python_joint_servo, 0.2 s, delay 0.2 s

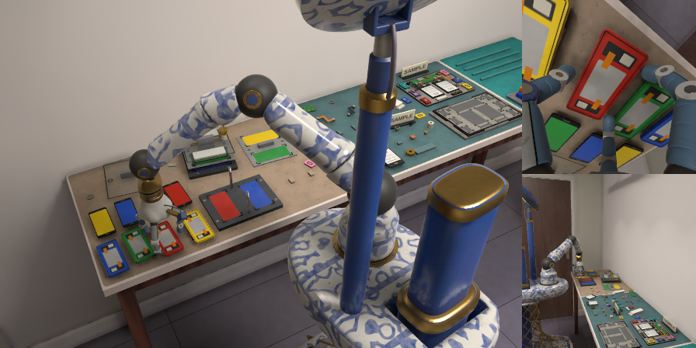R joints -27 51 29 83 -27 53 -23, 439 388 27, 0 0 -100, 6 100 0, 88, tips 0 -53 147, 45 26 147, -45 26 147. Torso joints 550. Base. Camera -533 664 1046, 65 -40 -64, -56 -83 -4
arm.servo_j([-0.477, 0.893, 0.500, 1.447, -0.479, 0.925, -0.402])
arm.gripper.move(0.088)
arm.move_thumb(0.000, -0.053, 0.147)
arm.move_index(0.045, 0.026, 0.147)
arm.move_middle(-0.045, 0.026, 0.147)
torso.move(0.550)
base.move(0.000, 0.000, 0.000)

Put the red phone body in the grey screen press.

arm.servo_j([-0.482, 0.907, 0.493, 1.447, -0.485, 0.909, -0.398])
arm.gripper.move(0.089)
arm.move_middle(-0.046, 0.026, 0.147)
